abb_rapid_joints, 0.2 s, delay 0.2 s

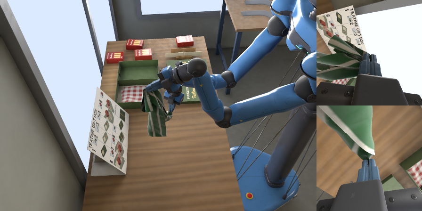R joints -19 35 82 -1 -109 -43, 617 -31 198, 14 3 -99, 88 -47 11, 2. L joints -5 51 110 0 -103 70, 709 157 550, 84 -8 -54, 47 -39 79, 3. Torso joints 740. Base. Camera 633 1012 1397, 4 -66 -75, -100 -1 -4
T_ROB_R: MoveAbsJ [-19.5,34.7,82.4,-1.3,-109.2,-43.2], vmax, fine, tool0;
T_ROB_R: g_MoveTo 2.3;
T_ROB_L: MoveAbsJ [-5.3,50.5,110.2,0.2,-103.1,70.0], vmax, fine, tool0;
T_ROB_L: g_MoveTo 2.6;
Set_torso [740.3];
Set_base [0.0,0.0,0.0];

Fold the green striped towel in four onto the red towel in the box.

T_ROB_R: MoveAbsJ [-14.4,30.5,99.7,-4.0,-110.4,-50.1], vmax, fine, tool0;
T_ROB_R: g_MoveTo 0.0;
T_ROB_L: MoveAbsJ [-3.6,51.6,96.6,0.8,-97.6,68.0], vmax, fine, tool0;
T_ROB_L: g_MoveTo 0.0;
